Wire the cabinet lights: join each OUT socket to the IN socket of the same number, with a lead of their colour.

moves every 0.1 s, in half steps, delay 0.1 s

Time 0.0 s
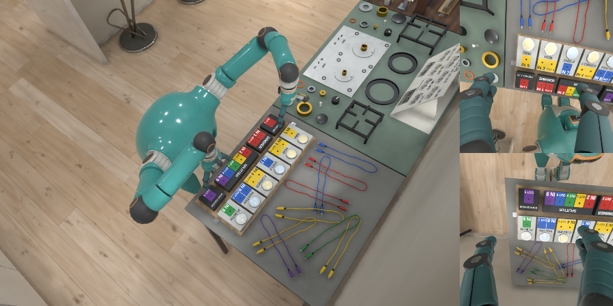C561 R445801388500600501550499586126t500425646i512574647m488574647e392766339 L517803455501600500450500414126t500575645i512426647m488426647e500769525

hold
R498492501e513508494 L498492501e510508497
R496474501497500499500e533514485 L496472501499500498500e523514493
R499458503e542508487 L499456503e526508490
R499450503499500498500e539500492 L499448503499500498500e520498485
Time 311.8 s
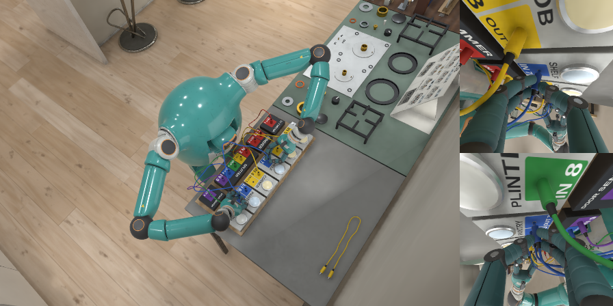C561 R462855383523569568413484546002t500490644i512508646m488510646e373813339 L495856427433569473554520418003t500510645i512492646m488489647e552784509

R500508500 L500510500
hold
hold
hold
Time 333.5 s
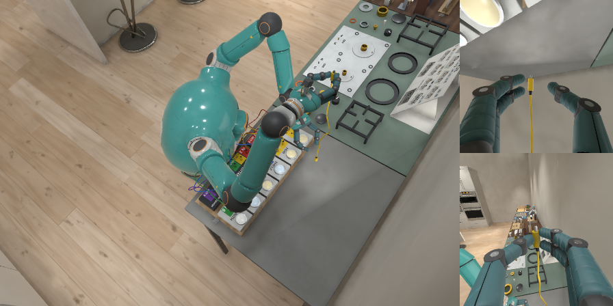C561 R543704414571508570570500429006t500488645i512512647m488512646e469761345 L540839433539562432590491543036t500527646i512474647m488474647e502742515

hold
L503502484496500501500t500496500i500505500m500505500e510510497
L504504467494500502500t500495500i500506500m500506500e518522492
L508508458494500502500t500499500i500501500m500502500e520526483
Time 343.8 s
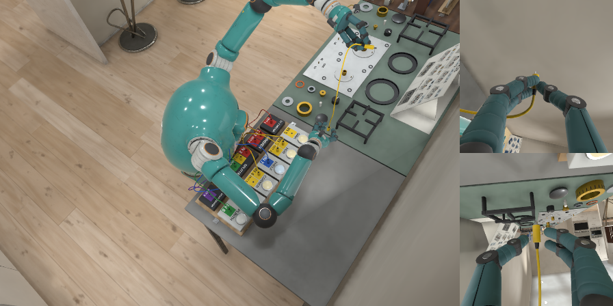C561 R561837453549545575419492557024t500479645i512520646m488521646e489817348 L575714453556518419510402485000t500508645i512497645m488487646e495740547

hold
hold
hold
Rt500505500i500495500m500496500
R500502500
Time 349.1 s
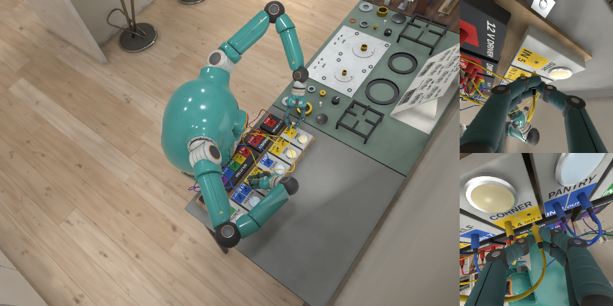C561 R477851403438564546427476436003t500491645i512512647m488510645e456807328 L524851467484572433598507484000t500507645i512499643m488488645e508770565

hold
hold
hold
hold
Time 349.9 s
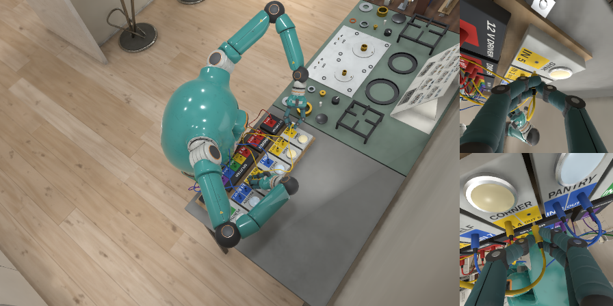C561 R477851403438564546427476436003t500491645i512512647m488510645e456807328 L524851467484572433598507484000t500507645i512499643m488488645e508770565

hold
R503514503496498499500e511500503 L498506501507494496500
R504526507492498496500e516510505 L496512501515490489500
R502522508 L496512501516488484500
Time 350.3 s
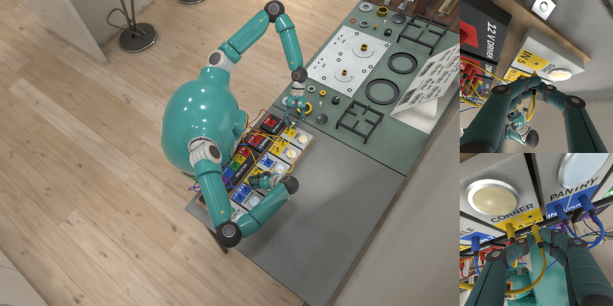C561 R478853404438565544428475435003t500491645i512512647m488510645e457807329 L524852467488575435599505487000t500507645i512499643m488488645e508768564

R497512505497500499500 L496510501514488485500
R497510503 L497510499510492491500
R499508503 L499510496
R500508500 L499510498
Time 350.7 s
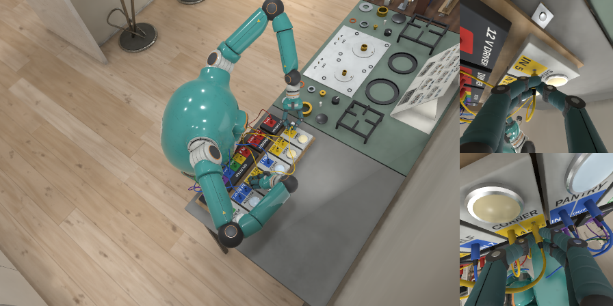C561 R477856405439566543428475436003t500491645i512512647m488510645e458809329 L523855467499581442600497494000t500507645i512499643m488488645e506756554

R500510500 L500510500
L500510500t500490496i500504498m500514494
L499510498t500489495i500506498m500516494
L499508498
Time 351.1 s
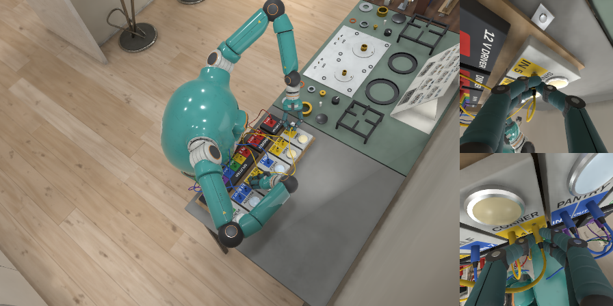C561 R477857405439566543428475436003t500491645i512512647m488510645e458810329 L523856467499581441600497494000t500507645i512499643m488488645e507757553

Lm500515493
Li500505497
hold
hold
R500510500 L499516498
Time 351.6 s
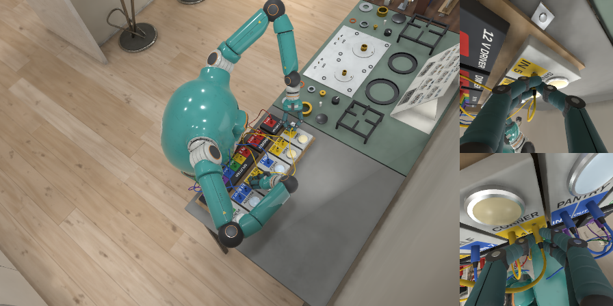C561 R477857405439566543428475436003t500491645i512512647m488510645e458810329 L524856467499581441600497494000t500507645i512500643m488488645e507757552

R498516501 L499524498
R498522501 L497524499t500485492m500511497
R500524500
hold
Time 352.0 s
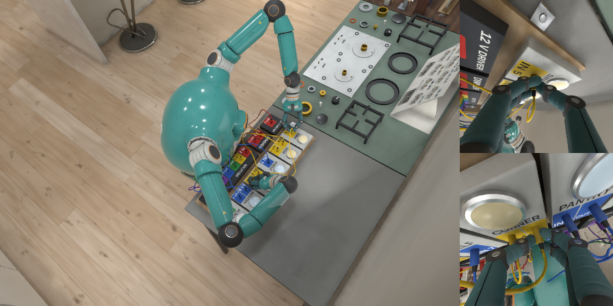C561 R477859405439566543428475436003t500492644i512513647m488510645e458811329 L523857467499581441600497494000t500506644i512500643m488487645e508758552

hold
hold
hold
hold
R499506498 L498506501
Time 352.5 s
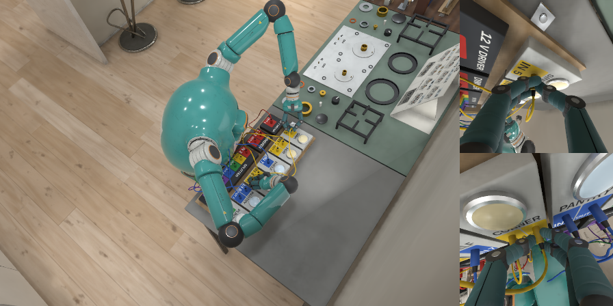C561 R477859405439566543428475436002t500492644i512513647m488511645e459811329 L523857467499580440600497494000t500506644i512500643m488487645e508758552

R501496497 L499498503
R501496497 L500496500
L500498500
Lt500489495i500504499m500512496
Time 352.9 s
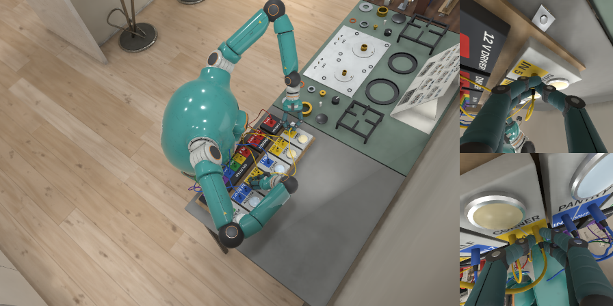C561 R478858405439566543428475436003t500492644i512512647m488510645e458811329 L523857467498581442600498494000t500506644i512500643m488487646e508757553

Lt500494497i500500501m500508497
Lt500496498i500499501m500506498
hold
Lt500495498
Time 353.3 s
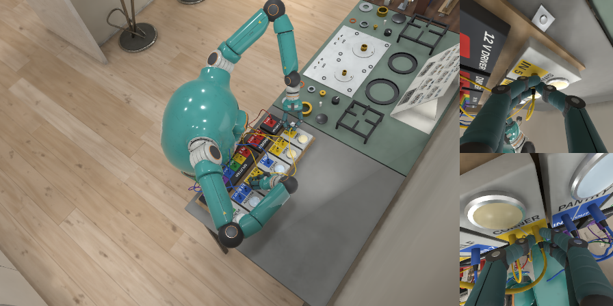C561 R478858405439567543427475436002t500491644i512512647m488510645e458811329 L523857467498581442600497494000t500507644i512498645m488487646e507757552

Lt500494498m500507498
hold
L499508498
L499516498t500493497i500502499m500508497
L499524498m500509497
L499528498t500491496i500504498m500510497
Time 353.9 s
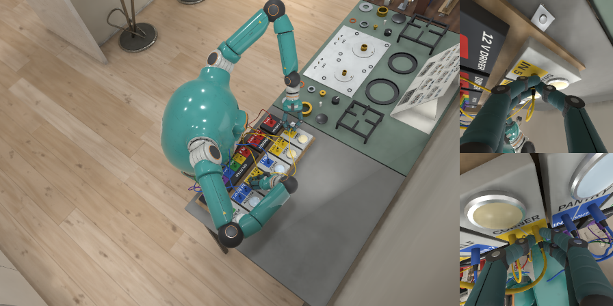C561 R478858405439567543427475436002t500491644i512512647m488509645e458811329 L523857467499581441600497494000t500506644i512498645m488487646e508757552

L499528498t500490495i500505498m500511497
Lt500488494i500506497m500513496
Lt500487493i500507497m500514496
Lt500486493m500515496
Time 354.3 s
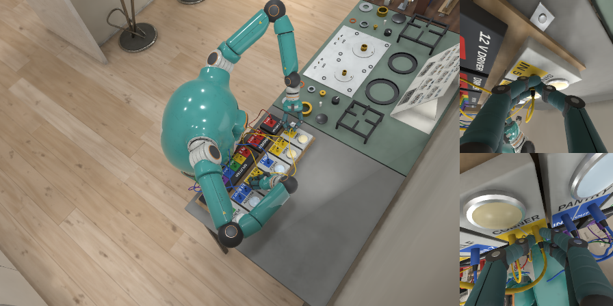C561 R477858405439567543428475436002t500491644i512512647m488509645e458811329 L524858467499580440600497494000t500505644i512499644m488485645e508759553

Li500507497
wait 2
L499512503
L497502505
L499500504
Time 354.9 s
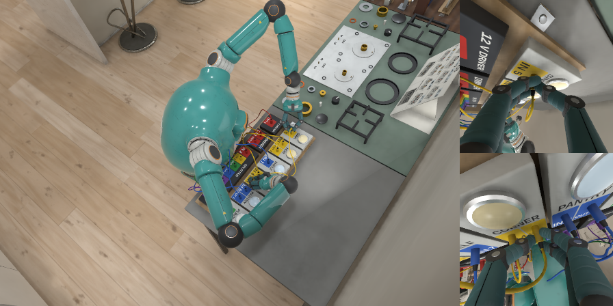C561 R477858405439567543428475436002t500491644i512512647m488509645e458811329 L524857467498580441600497493000t500505644i512500644m488486646e508759553

Rt500510496i500488496m500494498
Rt500512495i500486495m500492497
Rt500514493i500485494m500491496
Rt500516492i500484493m500489495
hold
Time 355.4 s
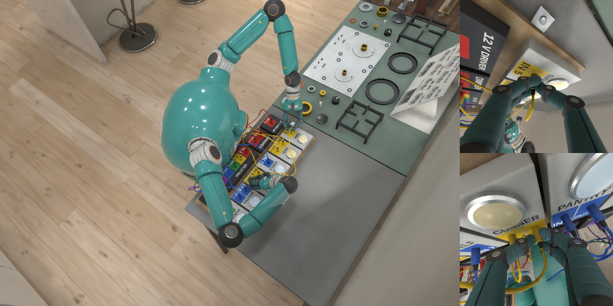C561 R478858405439567543427475436003t500491645i512512647m488509645e458811329 L523857467498581441600497494000t500505644i512500644m488486646e508758553

Lt500490495i500505498m500511496
Rm500490496 Lt500496498i500502499m500504499
Lt500501500i500499500m500499500
Lt500502500i500498500m500498500
Lt500503500i500497500m500497500
Lt500504500i500495500m500496500
Lt500513501i500483502m500488500
L500502500t500513501i500483502m500488500
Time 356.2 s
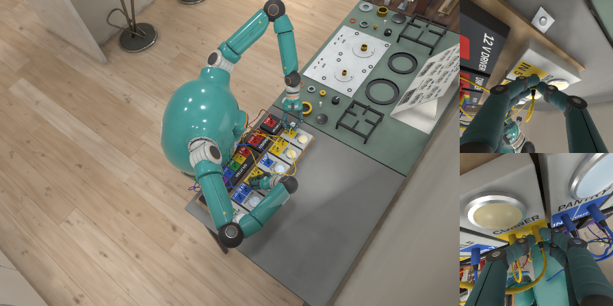C561 R478858405439567543428475436002t500491645i512512647m488509646e458811329 L523857467498581442600497494003t500509644i512496644m488483647e508757553

Lm500494500
Lt500505500i500493501m500501500
Lm500505500
hold
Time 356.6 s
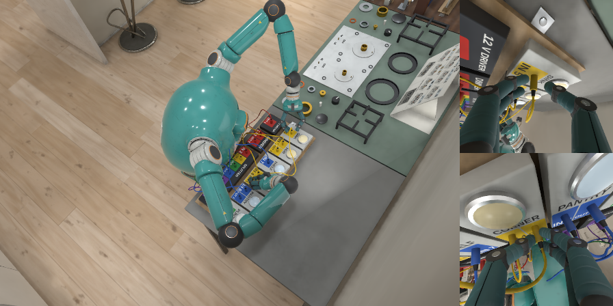C561 R478858405439567543428475436002t500491645i512512647m488509646e458811329 L523857467498581442600497494028t500522645i512480646m488474647e508757553

hold
hold
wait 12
L497502499487502504500
L497504497473504507500
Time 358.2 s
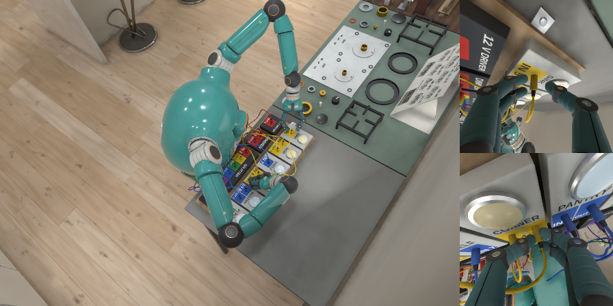C561 R478858405439567543428475436002t500491645i512512647m488509646e458811329 L523858467498581442600497494028t500523645i512479647m488478647e508757553

L499506498466504506500
Rt500511495i500488495m500494497 L499504498470504505500
Ri500487495m500493497 L500502500482502502500
L500500500492500501500
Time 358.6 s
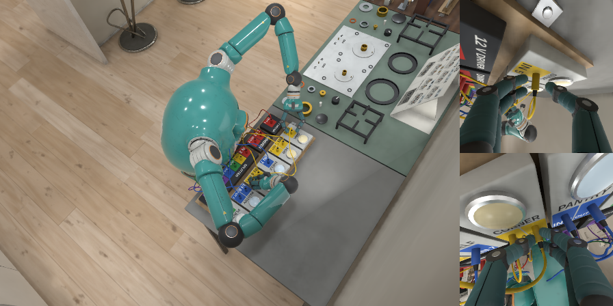C561 R478858405439567543428475436003t500491645i512512647m488509646e458811329 L523858466493567426600500491028t500523645i512478647m488478647e508777569

hold
Rt500513494m500492497
hold
hold
Lt500495500i500505500m500505500
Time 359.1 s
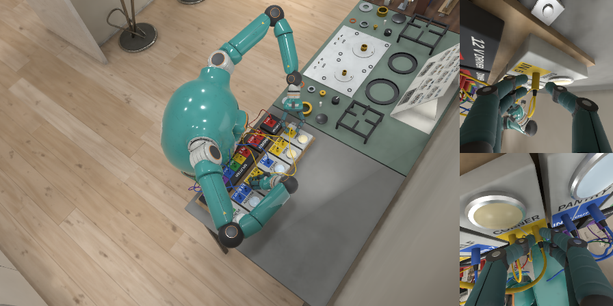C561 R478858405439567543428475436003t500491645i512512647m488509646e458811329 L523858466493564424600500491028t500523645i512478647m488478647e507780571

Rt500511495i500488495m500493497
Li500505500m500505500
Lt500495500i500505500m500505500
Li500505500m500505500
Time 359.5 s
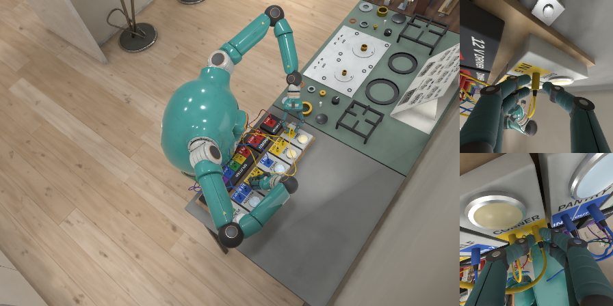C561 R478858405439567543428475436003t500491645i512512647m488510646e458811329 L523858466493564424600500491018t500518645i512483647m488483647e507780571

Lt500496500i500505500m500505500
Lt500496500i500506500m500505500
Lt500496500i500506500m500505500
Lt500498500i500500499m500506499
Lt500496498i500504498m500503498
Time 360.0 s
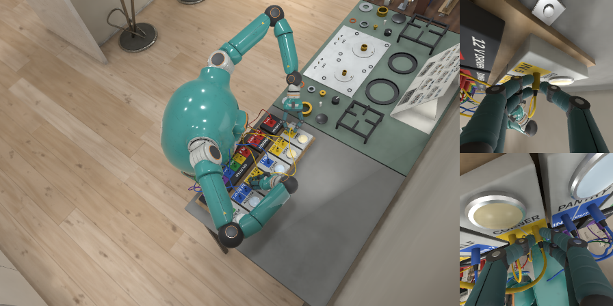C561 R478858405439567543428475436003t500491645i512512647m488510646e458811329 L523858466493564424600500491008t500513646i512489648m488488647e507780571

Lt500490495i500509496m500507496
L500502500t500488494i500511496m500508496
Lt500489495
Lm500508497
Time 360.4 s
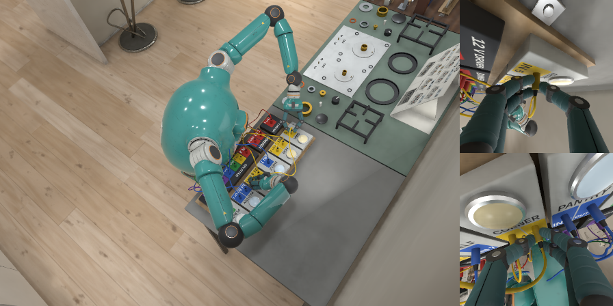C561 R478858405439567543428475436003t500491645i512512647m488510646e458811329 L523858466493564424600500491005t500512645i512489647m488490646e507780571

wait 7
Lt500488495i500511496m500509497
Lt500486494i500512495m500511496
Lt500485493i500513494m500512495
hold
hold
L502506499
L502512499
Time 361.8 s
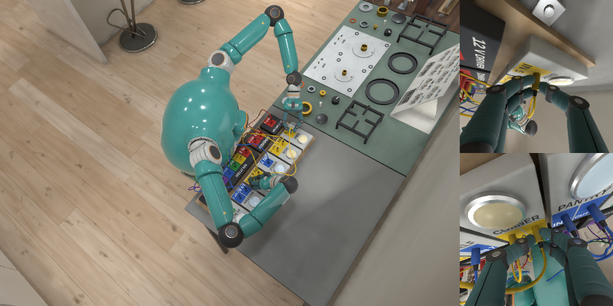C561 R478858405439567543428475436003t500491645i512512647m488510646e458811329 L523858466493564424600500491004t500511645i512490646m488490646e507780571

L501518497
L501520497
Ri500487495
Rt500513493i500486494m500491496
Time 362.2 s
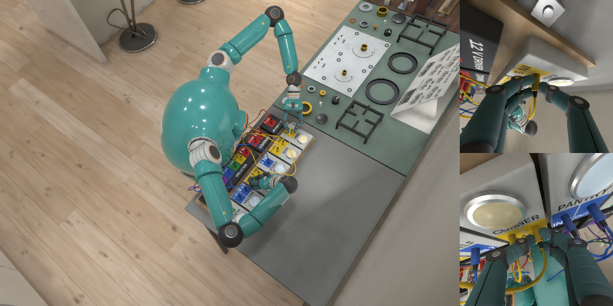C561 R477858405439567543428475436003t500491645i512512647m488510646e458811329 L523859466493564423600500491004t500511644i512490646m488490646e508781571

hold
Rt500511495i500488495m500493497 L499518498
hold
L499518498
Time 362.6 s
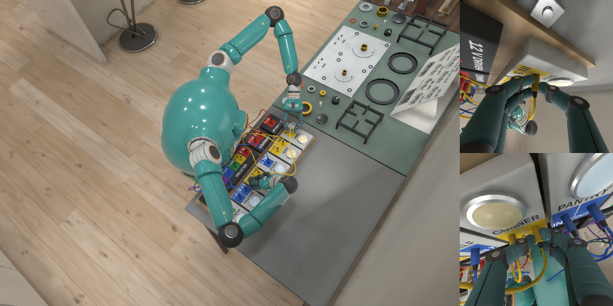C561 R477858405439567543428475436003t500491645i512512647m488509646e458811329 L523859466493563423600500491004t500511644i512490646m488490646e508782571

hold
hold
L500506500
L501498502
L500498500
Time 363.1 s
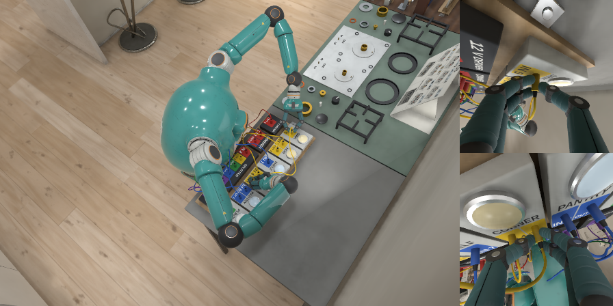C561 R478858405439566543428475436003t500491645i512512647m488509646e458811329 L523859466493564423600500491004t500511644i512490646m488490646e508781572

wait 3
Rt500512495i500487495
Rt500514493i500486494m500492496
Rt500515493i500484494m500490496
Rt500516492i500484493
Rt500515492 Lt500489495i500510496m500509496
Rt500505496i500494496m500499498 Lt500496499i500504499m500503499
Rt500485500i500512499m500516501 Lt500501500i500499500m500499500
Rt500472501i500524499m500527501 Lt500502500i500498500m500498500
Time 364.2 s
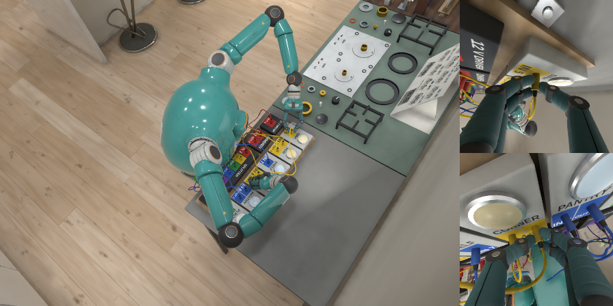C561 R478858405439567543428475436003t500491645i512512647m488509646e458811329 L523859466493564424600500491005t500512645i512489646m488489646e508781571

R500502500t500471501i500526500m500527501 L500502500t500503500i500497500m500497500
R500502500t500482500i500517500m500516500 Lt500504500i500496500m500496500
Rt500487501i500507500 Lt500512500i500486500m500487500
Rt500486501 Lt500520500i500480500m500480500
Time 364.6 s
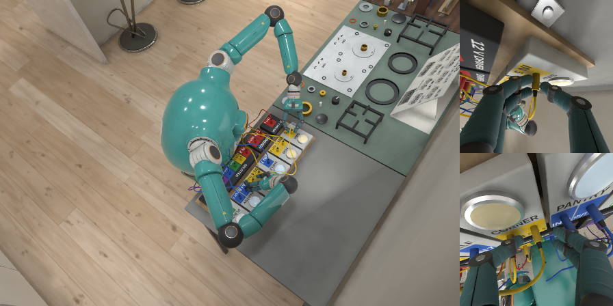C561 R477858404439566543428475436048t500470644i512534646m488536647e458811329 L523859466493564424600500491012t500515645i512486646m488486647e508781571

Rt500484501i500505500 Lt500520500i500479500m500479500
Rt500483501i500506500 Lt500514500
Rt500481501
Rt500480501i500508500
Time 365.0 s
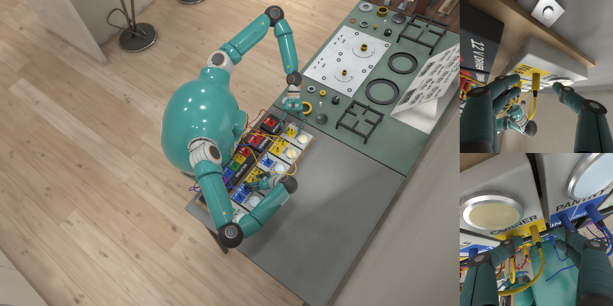C561 R477858404438566542428475435049t500469644i512534646m488538647e458811329 L523859466493564424600500491055t500536645i512465646m488465647e508781571

Rt500478501
Rt500477501i500509501
Rt500475501i500510501
Rt500474501i500511501
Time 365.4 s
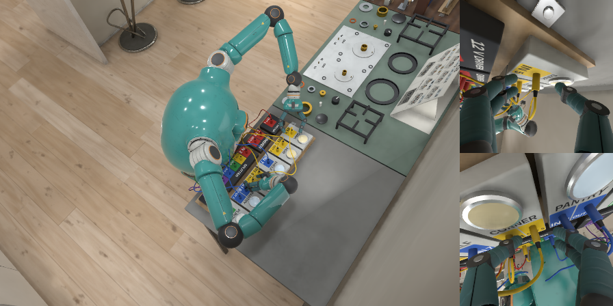C561 R477858404438566542428474435050t500468644i512534646m488538647e458811329 L523859466493564424600500491060t500539645i512462646m488462647e508781571

Rt500473500i500511501
Rt500471500i500512501
Rt500470499i500513500
Rt500469499
Rt500468499i500514501
Rt500467498i500515500
Rt500466498i500516500
Ri500517500
Rt500465498i500518501
Ri500519500
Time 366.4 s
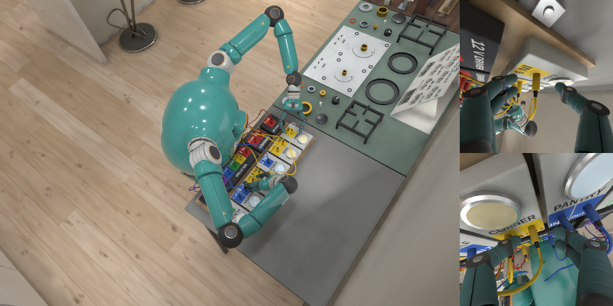C561 R477858404438566542429474435052t500467644i512534646m488538647e458810329 L523859466493564424600500491060t500539645i512462646m488462647e508781571

Rt500464497i500520500
Ri500520500
Rt500463497i500521500
Ri500522500
Rt500462497i500523500
hold
Rt500461496i500524499
Ri500525499
Ri500526499
hold
Ri500527498
Rt500460496i500528498
hold
Ri500529498
hold
Ri500530498
hold
Ri500531497
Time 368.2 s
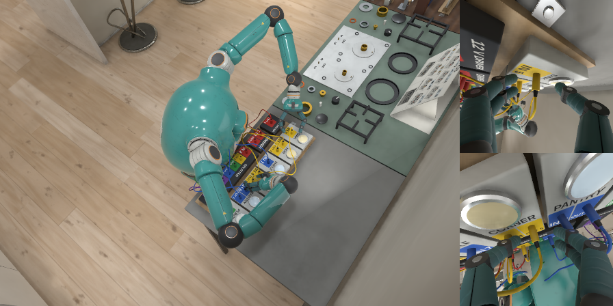C561 R477858404438566542429474435053t500466644i512535647m488538647e458811329 L523859466493564424600500491060t500539645i512462646m488462647e508781571

R510502505t500459496i500532497 L501496504
R522482497 L502476514
R538458486i500533497 L503450524
R553436475 L507422536
R561426460t500514502i500490501e519470507 L508402537
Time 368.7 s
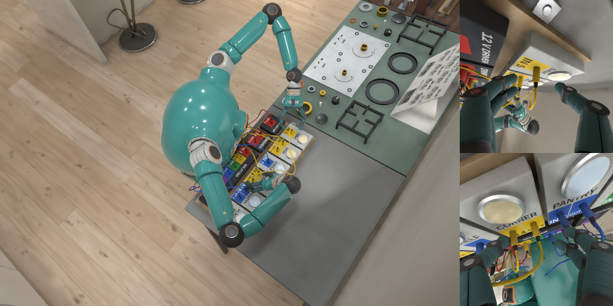C561 R481853402438566542428475435095t500436643i512558646m488538647e459809329 L523853469493564424600500491060t500539645i512462646m488462647e504778575

R561412455t500529504i500476502 L517392520
R554404460t500528503i500476502 L528392504
R544400473500502500500i500486500 L534404523507494502500
R534400487497506497500t500507500 L534416554515488501500e454460515
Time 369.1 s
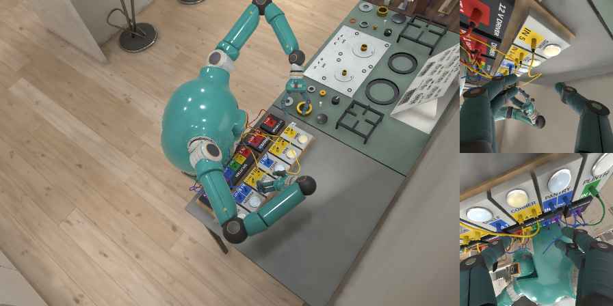C561 R494835393439567543428475436070t500454645i512545647m488538647e464803331 L527830474493564424600500491060t500539645i512462646m488462647e495769580

R520424496487524492500 L527436584520484502500
R510456499478544484500e458446488 L519456599522480503500
R509468501477552480500e438440484 L517462606522478503500
R511472503479554481500 L519464607523478501500
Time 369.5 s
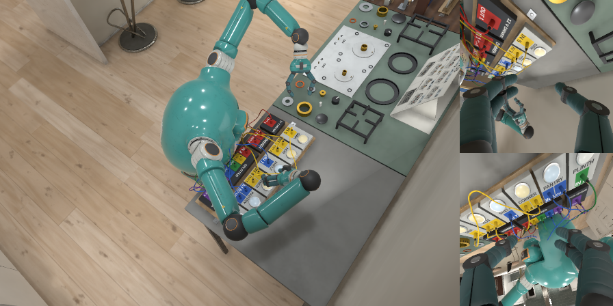C561 R499818392452574547416475452061t500461645i512539646m488538647e463794331 L533816491500574433600502503060t500539645i512462646m488462647e483764586

R511474503482556483500 L521470605523480501500
R514472504485558480500 L521468598521480502500
R514474504490558480500 L514476577517484501500
R514474504494558481500 L510484551513488500500
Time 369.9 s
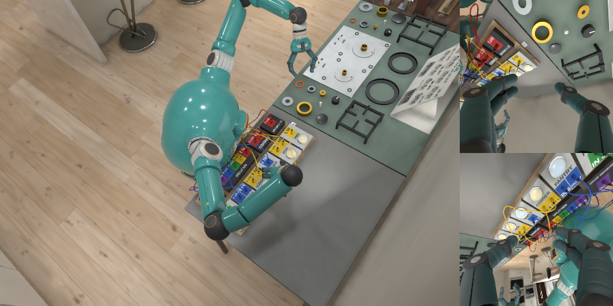C561 R503812392485586549401485495060t500461645i512539646m488538647e448783329 L538808514509584446598502520060t500539645i512462646m488462647e473767592

R514474504498560482500 L506492525
R514478504501556483500
R507486502501532489500
R503494501501510496500
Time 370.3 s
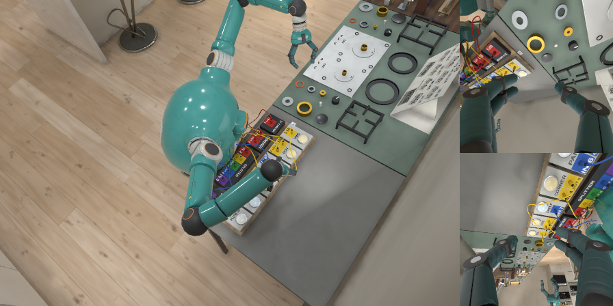C561 R507806393518587546408498538060t500461645i512539646m488538647e432773331 L539806521512587452597501525060t500539645i512462646m488462647e471767593

R502500499 L502502499
hold
hold
hold
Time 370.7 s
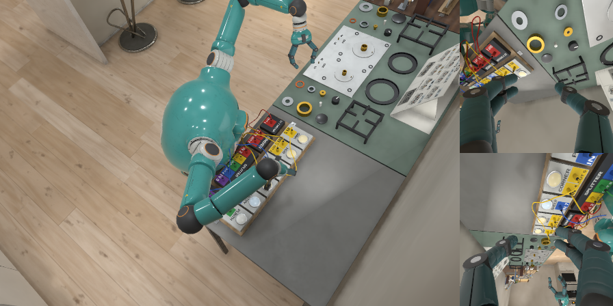C561 R507806393521586546409500543060t500461645i512539646m488538647e430771332 L539806521512587452597501525060t500539645i512462646m488462647e471767593

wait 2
B497502500
B490506500
B479513500
B468520500
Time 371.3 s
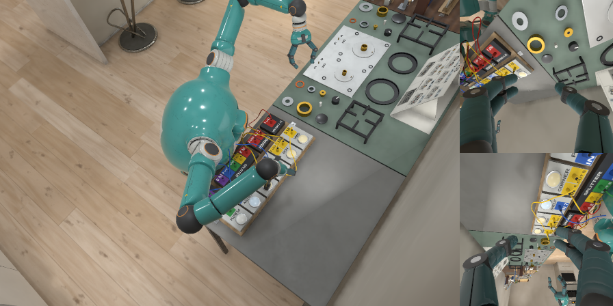C561 R506806394521586546409499542060t500461645i512539646m488538647e428772333 L538806522512587452597501525060t500539645i512462646m488462647e470767594

B460526500
B453530500
B449532500
B448533500
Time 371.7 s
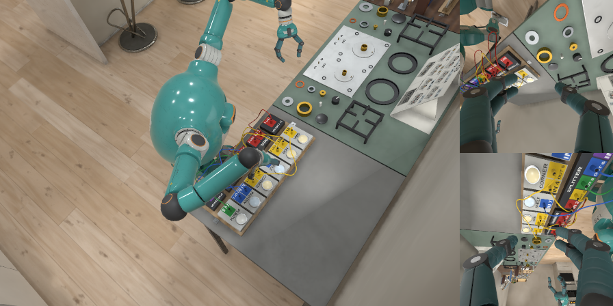C561 R490806406521586546409500542060t500461645i512539646m488538647e413771345 L522806535512587452597501525060t500539645i512462646m488462647e454767606

B449533500
B452531500
B457527500
B465521500
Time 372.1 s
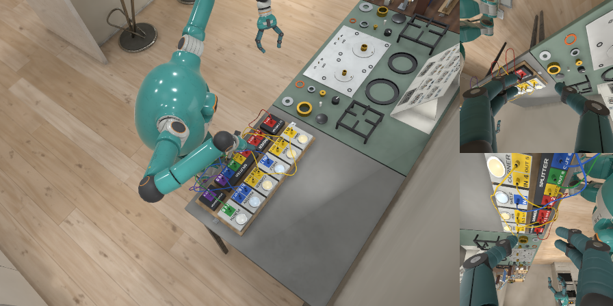C561 R468805423521586546409500542060t500461645i512539646m488538647e392771362 L500806551512587452597501525060t500539645i512462646m488462647e433767623

B475515500
B486509500
hold
hold
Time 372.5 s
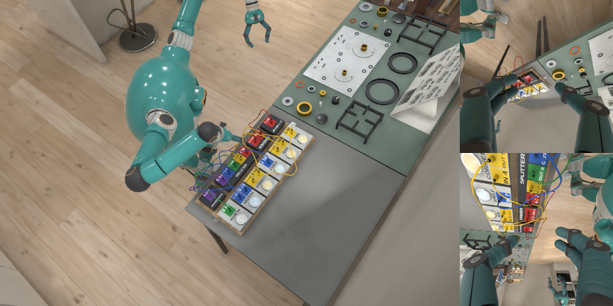C561 R457805432522586545409500542060t500461645i512539646m488538647e380771370 L489806560512587451597500525060t500539645i512462646m488462647e422767631

hold
hold
hold
hold
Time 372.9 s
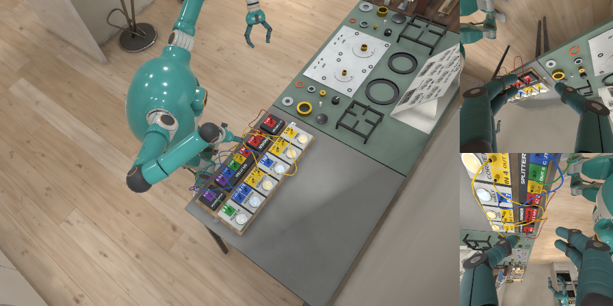C561 R458806431521586546409500542060t500461645i512539646m488538647e381771370 L490806559512587452597501525060t500539645i512462646m488462647e422767631

hold
hold
hold
hold
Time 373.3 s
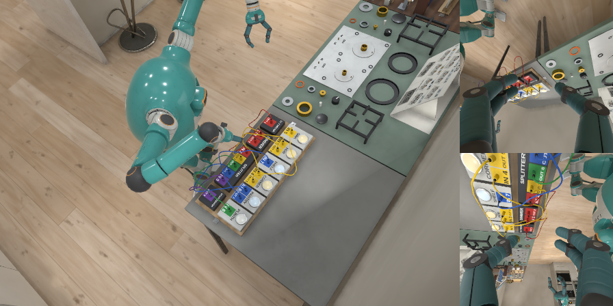C561 R458806431521586546409500542060t500461645i512539646m488538647e381771370 L490806559512587452597501525060t500539645i512462646m488462647e422767631

hold
hold
hold
hold
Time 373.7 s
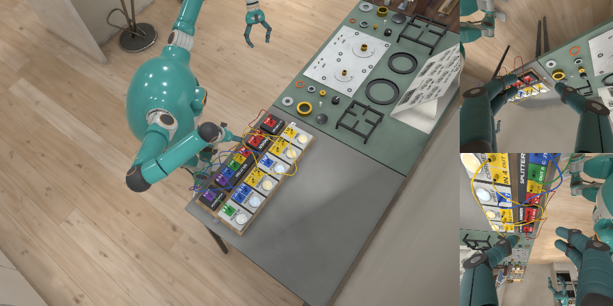C561 R458806431521586546409500542060t500461645i512539646m488538647e381771370 L490806559512587452597501525060t500539645i512462646m488462647e422767631

hold
hold
hold
hold
